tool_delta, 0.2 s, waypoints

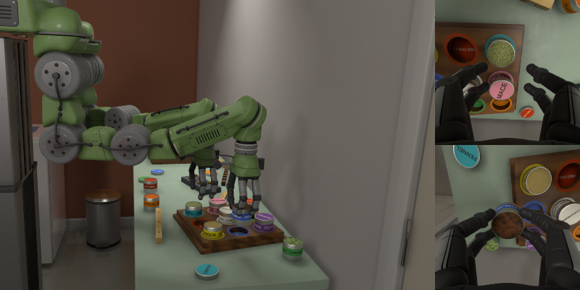R 83 383 1013, -1 100 0, -30 0 95, 35, tips 18 -25 146, 18 26 147, -18 27 146, -18 -27 146. L -32 412 1229, -3 100 9, -38 -10 92, 59, tips 18 36 146, 18 -38 147, -18 -38 147, -18 37 147. Base. Camera 515, 1 21 98, 100 -4 0

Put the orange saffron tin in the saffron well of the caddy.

R483551506500499493485t500509497i501487497m501487497r501514496 L535535508502501500499t500499500i500500500m500501500r500500500 B500500500
